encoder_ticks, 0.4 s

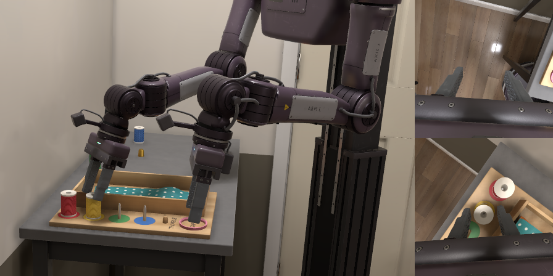R joints 18 -6 -25 68 9 -67 7, 578 -27 73, 33 6 -94, 18 -98 0, 44. L joints -1 -2 10 103 -1 -90 -31, 481 280 137, 20 0 -98, -38 -92 -8, 70. Torso joints 870. Base. Camera 906 1138 522, -44 -86 -26, -89 45 6
2247,1975,1764,2821,2150,1287,2128,44,2034,2024,2159,3221,2034,1024,1690,70,870,0,0,2048

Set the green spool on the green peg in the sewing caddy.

2171,2040,1822,3019,2164,1171,2118,52,2034,2025,2159,3221,2034,1024,1690,70,870,0,0,2048
